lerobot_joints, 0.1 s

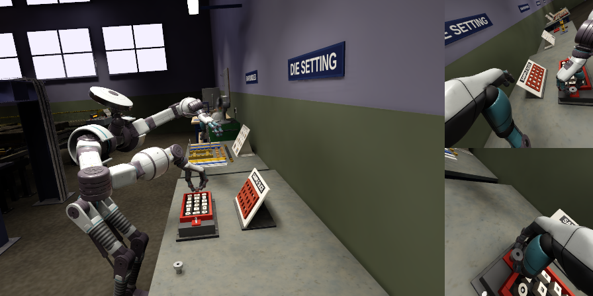R joints 104 57 -82 129 58 -62 41, 615 -101 957, 1 1 -100, 81 58 1, 25, tips 18 34 152, 34 82 154, 8 76 153. L joints 145 64 -101 123 89 -50 25, 656 149 1186, 15 -13 -98, -75 63 -19, 119, tips 21 37 138, 30 -152 138, 5 -152 139. Torso joints 430. Base. Camera 1044 -1515 1497, -18 96 -22, 98 17 -8
{"right_j1.pos": 104.1, "right_j2.pos": 57.2, "right_j3.pos": -81.9, "right_j4.pos": 129.2, "right_j5.pos": 58.2, "right_j6.pos": -62.0, "right_j7.pos": 41.3, "right_grip.pos": 21, "right_thumb_x.pos": 17.8, "right_thumb_y.pos": 33.6, "right_thumb_z.pos": 152.4, "right_index_x.pos": 34.0, "right_index_y.pos": 82.3, "right_index_z.pos": 154.4, "right_middle_x.pos": 7.9, "right_middle_y.pos": 76.2, "right_middle_z.pos": 152.8, "left_j1.pos": 144.9, "left_j2.pos": 63.7, "left_j3.pos": -101.2, "left_j4.pos": 123.0, "left_j5.pos": 88.7, "left_j6.pos": -49.6, "left_j7.pos": 25.3, "left_grip.pos": 100, "left_thumb_x.pos": 21.5, "left_thumb_y.pos": 36.9, "left_thumb_z.pos": 138.4, "left_index_x.pos": 30.1, "left_index_y.pos": -151.9, "left_index_z.pos": 138.3, "left_middle_x.pos": 5.3, "left_middle_y.pos": -152.0, "left_middle_z.pos": 139.3, "t1.pos": 430.0, "forward.pos": 0.0, "left.pos": 0.0, "turn_left.pos": 0.0}

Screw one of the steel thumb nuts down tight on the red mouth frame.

{"right_j1.pos": 104.2, "right_j2.pos": 57.0, "right_j3.pos": -81.8, "right_j4.pos": 129.2, "right_j5.pos": 58.3, "right_j6.pos": -62.1, "right_j7.pos": 41.3, "right_grip.pos": 34, "right_thumb_x.pos": 20.8, "right_thumb_y.pos": 25.6, "right_thumb_z.pos": 152.4, "right_index_x.pos": 34.0, "right_index_y.pos": 90.3, "right_index_z.pos": 154.4, "right_middle_x.pos": 8.9, "right_middle_y.pos": 89.2, "right_middle_z.pos": 153.8, "left_j1.pos": 144.9, "left_j2.pos": 63.7, "left_j3.pos": -101.2, "left_j4.pos": 123.0, "left_j5.pos": 88.7, "left_j6.pos": -49.5, "left_j7.pos": 25.3, "left_grip.pos": 100, "left_thumb_x.pos": 21.4, "left_thumb_y.pos": 37.1, "left_thumb_z.pos": 138.3, "left_index_x.pos": 29.9, "left_index_y.pos": -151.9, "left_index_z.pos": 137.5, "left_middle_x.pos": 5.4, "left_middle_y.pos": -151.9, "left_middle_z.pos": 139.3, "t1.pos": 430.0, "forward.pos": -0.1, "left.pos": 0.0, "turn_left.pos": 0.0}
